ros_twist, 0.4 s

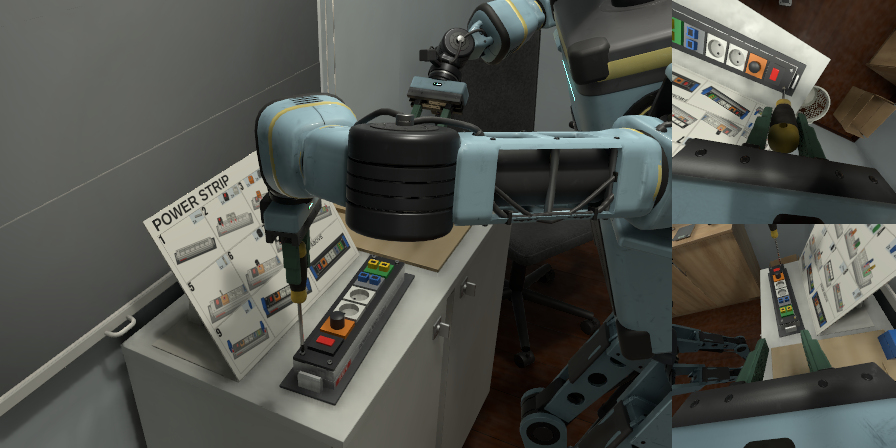R 359 -271 250, 21 76 -62, 96 -27 0, 46. L 498 175 220, -1 0 -100, 6 100 0, 33. Base. Camera 270 922 753, 19 -84 -51, -98 -21 -2

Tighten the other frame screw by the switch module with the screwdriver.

right_twist: {linear: {x: 0.000, y: 0.000, z: 0.000}, angular: {x: 0.00, y: 0.00, z: 0.00}}
right_gripper: {position: 0.046}
left_twist: {linear: {x: 0.001, y: 0.000, z: -0.001}, angular: {x: 0.00, y: 0.02, z: 1.99}}
left_gripper: {position: 0.000}
cmd_vel: {linear: {x: 0.000, y: 0.000}, angular: {z: 0.000}}
